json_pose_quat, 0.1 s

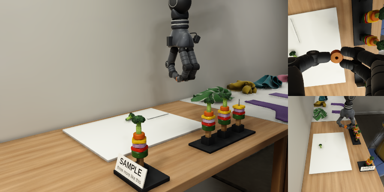R 670 -196 201, 0 1 -100, -85 53 1, 19, tips 0 -22 158, 15 19 160, -15 19 160. Camera 291 642 349, 52 -82 -21, -85 -53 -4
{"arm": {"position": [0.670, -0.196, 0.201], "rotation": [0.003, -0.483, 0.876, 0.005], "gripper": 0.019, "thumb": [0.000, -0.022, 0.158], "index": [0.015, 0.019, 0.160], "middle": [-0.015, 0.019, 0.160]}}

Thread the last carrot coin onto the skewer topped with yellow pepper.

{"arm": {"position": [0.622, -0.215, 0.211], "rotation": [-0.007, -0.509, 0.861, 0.010], "gripper": 0.004, "thumb": [0.000, -0.018, 0.156], "index": [0.015, 0.014, 0.158], "middle": [-0.015, 0.013, 0.158]}}
